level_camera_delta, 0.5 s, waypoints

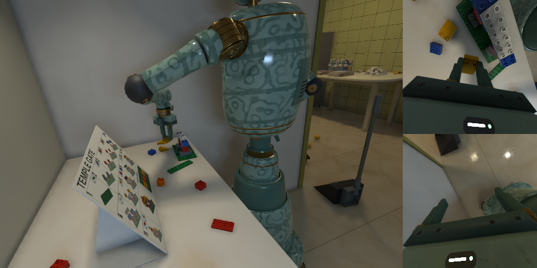R 416 508 1178, 45 89 6, 8 3 -100, 110. L -200 375 942, -1 100 0, 88 1 -48, 30. Base. Camera 1240, -3 37 93, 100 8 0

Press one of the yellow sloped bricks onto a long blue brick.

R500500500 L555463489500434499490 B500500500
